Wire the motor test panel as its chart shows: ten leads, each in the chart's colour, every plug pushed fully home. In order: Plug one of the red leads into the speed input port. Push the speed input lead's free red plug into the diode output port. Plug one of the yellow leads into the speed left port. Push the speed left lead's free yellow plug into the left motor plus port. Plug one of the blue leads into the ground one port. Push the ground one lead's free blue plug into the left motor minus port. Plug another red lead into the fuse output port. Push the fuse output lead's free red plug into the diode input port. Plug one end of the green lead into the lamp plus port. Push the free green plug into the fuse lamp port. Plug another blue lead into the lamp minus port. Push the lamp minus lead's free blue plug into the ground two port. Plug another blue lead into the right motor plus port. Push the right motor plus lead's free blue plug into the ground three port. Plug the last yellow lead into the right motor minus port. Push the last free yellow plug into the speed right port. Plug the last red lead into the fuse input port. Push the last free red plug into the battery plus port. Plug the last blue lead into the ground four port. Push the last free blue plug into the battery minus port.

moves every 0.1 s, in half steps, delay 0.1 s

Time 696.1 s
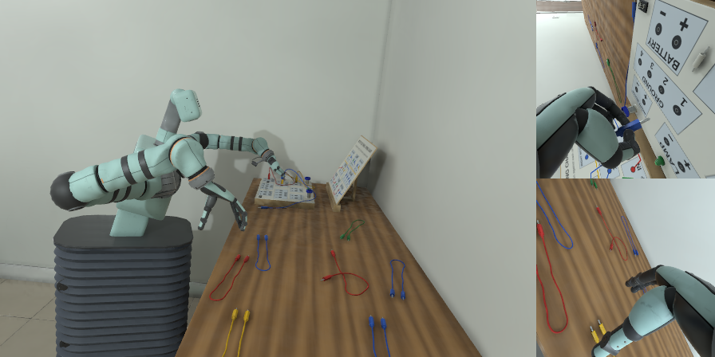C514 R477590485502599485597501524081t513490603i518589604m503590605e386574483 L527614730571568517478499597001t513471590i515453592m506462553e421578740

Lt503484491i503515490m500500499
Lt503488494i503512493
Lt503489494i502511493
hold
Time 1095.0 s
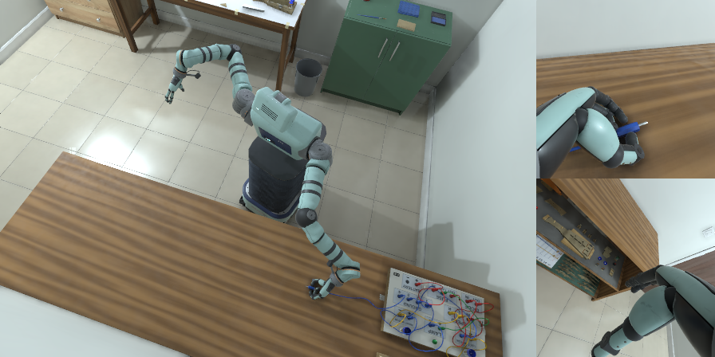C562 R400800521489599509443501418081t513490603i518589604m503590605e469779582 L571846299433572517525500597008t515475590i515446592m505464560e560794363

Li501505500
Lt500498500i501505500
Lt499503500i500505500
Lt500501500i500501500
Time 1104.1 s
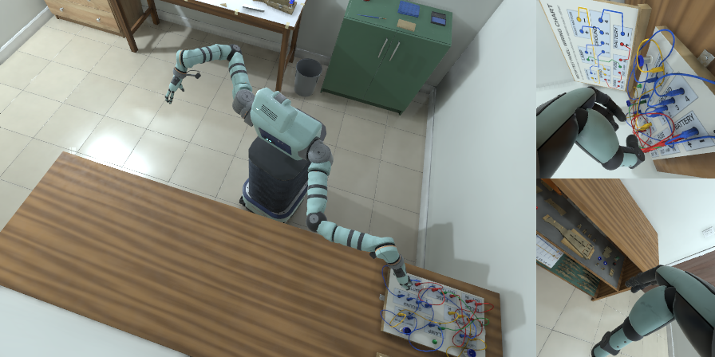C562 R401799521488599509443501418081t513490603i518589604m503590605e470779582 L661803306574567507488503599013t514479591i514442592m505464562e571799361

L450466495
L466484497
L484494500
L498498502
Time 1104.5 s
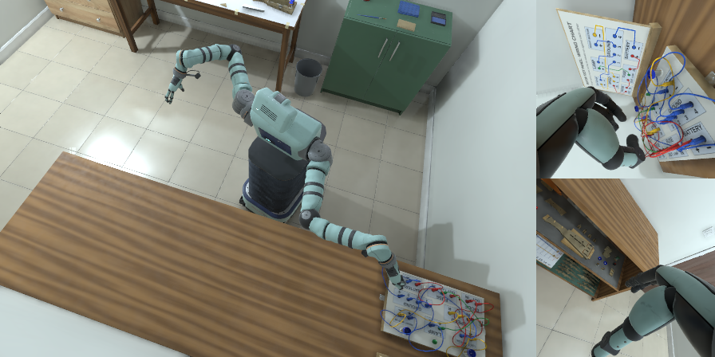C562 R400800521488599509443501418081t513490603i518589604m503590605e470779582 L650795304574567507488503599013t514479591i514442592m505464562e564795362

hold
hold
hold
hold
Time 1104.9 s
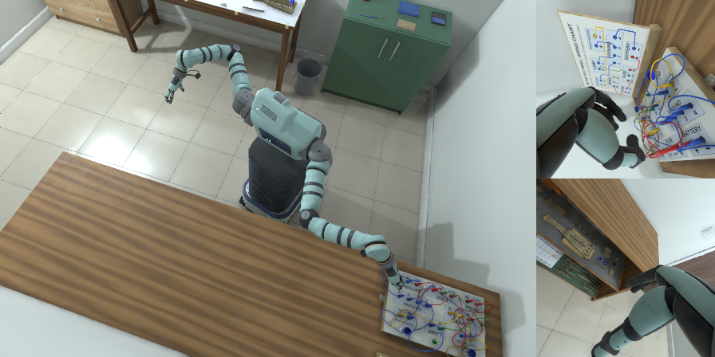C562 R401799521488599509443501418081t513490603i518589604m503590605e470779582 L650795304574567507487503599013t514479591i514442592m505464562e563795362

hold
hold
hold
hold
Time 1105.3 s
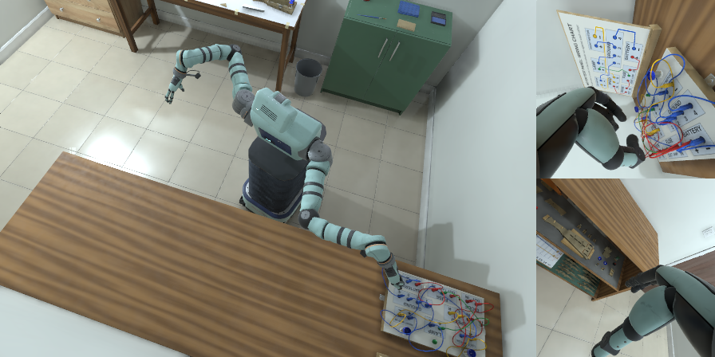C562 R401799521488599509443501418081t513490603i518589604m503590605e470779582 L650795304574567507487503599013t514479591i514442592m505464562e563795362

done
